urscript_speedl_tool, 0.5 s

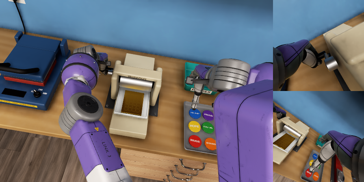R 245 528 410, 0 100 0, 13 0 99, 96, tips 15 -12 123, 21 106 124, 4 106 125, -13 107 122. L -61 758 665, 17 98 -3, -14 0 -99, 0, tips 16 -41 123, 17 -54 123, 6 -46 63, -10 -43 56. Camera 820, 9 80 60, 99 -11 0

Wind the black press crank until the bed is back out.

speedl(in_tool([0.000, 0.000, 0.000, 0.00, 0.00, 0.00]), a=5) # right
rq_move(0) # right
set_thumb([0.000, 0.000, 0.000]) # right
set_index([0.000, 0.000, 0.000]) # right
set_middle([0.000, 0.000, 0.000]) # right
set_ring([0.000, 0.000, 0.000]) # right
speedl(in_tool([-0.002, 0.197, 0.001, 0.01, 0.00, 0.00]), a=5) # left
rq_move(255) # left
set_thumb([0.000, 0.000, 0.000]) # left
set_index([0.000, 0.000, 0.000]) # left
set_middle([0.000, 0.000, 0.000]) # left
set_ring([0.000, 0.000, 0.000]) # left
